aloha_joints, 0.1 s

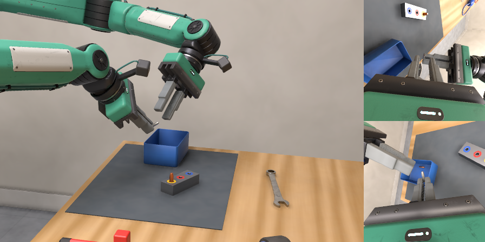R joints 80 23 -95 92 -119 39 65, 674 69 100, 42 57 -70, 38 -82 -43, 5. L joints 79 28 -85 61 128 -77 -6, 703 100 128, -24 -68 -69, -41 -57 71, 22. Torso joints 614. Camera 989 -940 424, -22 93 -28, 97 24 3
[1.385, 0.493, -1.478, 1.061, 2.227, -1.351, -0.101, 0.20, 1.394, 0.404, -1.652, 1.614, -2.080, 0.686, 1.128, 0.04, 0.614]

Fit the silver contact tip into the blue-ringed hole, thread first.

[1.370, 0.529, -1.465, 1.114, 2.225, -1.297, -0.086, 0.20, 1.465, 0.394, -1.748, 1.612, -2.060, 0.625, 0.767, 0.00, 0.614]
